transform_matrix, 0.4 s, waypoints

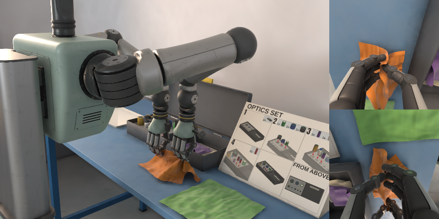R 462 -111 92, 0 0 -100, -100 5 0, 0, tips 0 -6 143, 23 4 144, 0 11 147, -23 4 144. L 469 38 62, 0 0 -100, 100 -6 0, 0, tips 0 4 143, 23 -5 144, 0 -13 147, -23 -5 144. Base. Camera -415 -899 647, 66 69 -30, 72 -69 2
right matrix: -0.051 -0.999 -0.002 0.462 -0.999 0.051 0.002 -0.111 -0.002 0.002 -1.000 0.092; gripper: 0.000; thumb: 0.000 -0.006 0.143; index: 0.023 0.004 0.144; middle: 0.000 0.011 0.147; ring: -0.023 0.004 0.144
left matrix: 0.058 0.998 -0.002 0.469 0.998 -0.058 0.001 0.038 0.001 -0.002 -1.000 0.062; gripper: 0.000; thumb: 0.000 0.004 0.143; index: 0.023 -0.005 0.144; middle: 0.000 -0.013 0.147; ring: -0.023 -0.005 0.144
base: 0.000 0.000 0.000

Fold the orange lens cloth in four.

right matrix: -0.051 -0.999 -0.003 0.469 -0.999 0.051 0.002 -0.108 -0.001 0.003 -1.000 0.110; thumb: 0.000 -0.001 0.140; middle: 0.000 0.003 0.144
left matrix: 0.058 0.998 -0.003 0.477 0.998 -0.058 0.001 0.044 0.001 -0.003 -1.000 0.087; thumb: 0.000 -0.001 0.140; index: 0.023 -0.004 0.144; middle: 0.000 -0.005 0.145
